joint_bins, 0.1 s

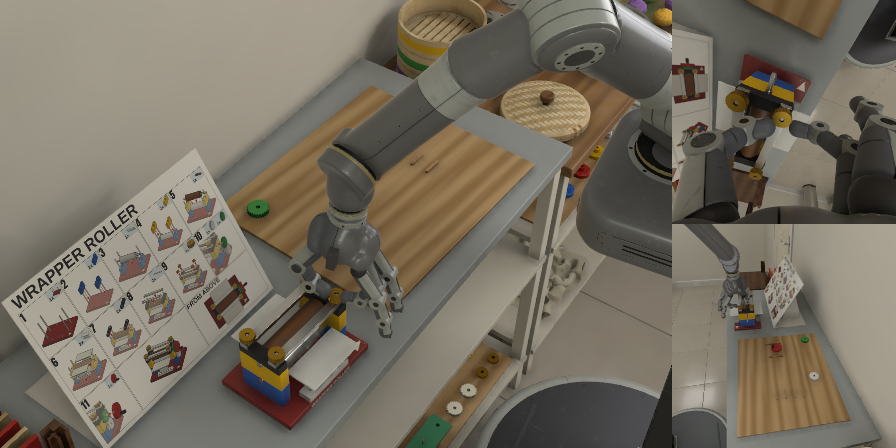R joints -66 44 -35 112 42 39 158, 474 339 142, 6 11 -99, -99 -15 -8, 16, tips 0 -23 159, 30 94 176, 0 16 160, -30 94 176. Torso joints 912. Base. Camera -48 1265 1397, 34 -61 -71, -88 -47 -2

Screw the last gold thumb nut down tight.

127 128 127 127 127 129 129 34 128 127 128 128 128 128 128 129 128 128 128 128 128 128 128 128
